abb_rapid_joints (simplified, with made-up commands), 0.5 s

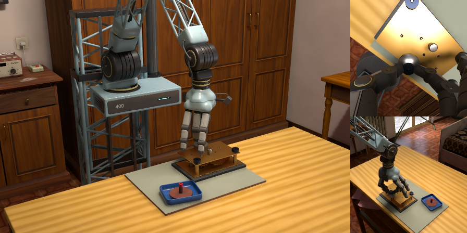R joints -8 21 0 119 1 41 55, 605 77 104, 0 1 -100, 68 -74 -1, 18, tips 0 -22 176, 30 98 176, 0 19 178, -30 96 176. Torso joints 469. Camera 1800 -636 699, -83 43 -35, 46 89 -1
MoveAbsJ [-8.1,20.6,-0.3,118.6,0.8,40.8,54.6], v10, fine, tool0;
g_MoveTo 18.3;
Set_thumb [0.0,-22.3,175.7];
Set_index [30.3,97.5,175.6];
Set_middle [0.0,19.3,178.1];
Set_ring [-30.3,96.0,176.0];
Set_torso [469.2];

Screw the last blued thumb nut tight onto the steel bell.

MoveAbsJ [-17.5,20.8,-11.2,118.7,6.4,40.7,103.2], v100, fine, tool0;
g_MoveTo 3.1;
Set_thumb [0.0,-14.2,173.1];
Set_index [30.3,97.8,175.4];
Set_middle [0.0,4.3,172.6];
